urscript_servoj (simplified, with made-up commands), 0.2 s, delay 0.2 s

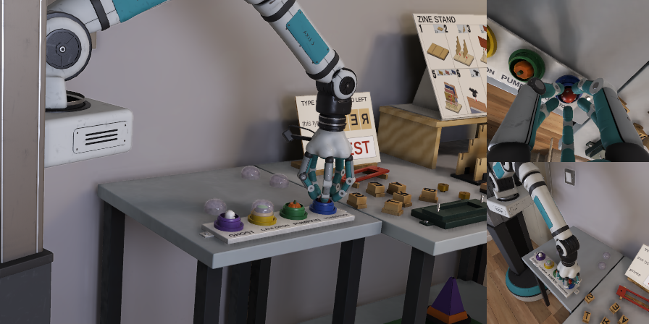R joints 19 55 78 0 47 16, 662 -211 901, 0 0 -100, 81 -59 0, 34, tips 0 -24 146, 23 -8 146, 15 20 146, -15 21 146, -23 -7 146. Torso joints 766. Base. Camera -825 -1129 1427, 76 59 -26, 63 -77 8
servoj([0.3394, 0.9683, 1.3534, 0.0026, 0.8156, 0.2872])
rq_move(201)
set_thumb([0.000, -0.024, 0.146])
set_index([0.023, -0.008, 0.146])
set_middle([0.015, 0.020, 0.146])
set_ring([-0.015, 0.021, 0.146])
set_little([-0.023, -0.007, 0.146])
set_torso([0.766])
set_base([0.000, 0.000, 0.0000])

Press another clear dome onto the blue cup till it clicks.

servoj([0.3338, 0.9516, 1.3569, 0.0025, 0.8294, 0.2929])
rq_move(185)
set_thumb([0.000, -0.031, 0.147])
set_index([0.030, -0.010, 0.147])
set_middle([0.019, 0.025, 0.147])
set_ring([-0.018, 0.025, 0.147])
set_little([-0.030, -0.009, 0.147])
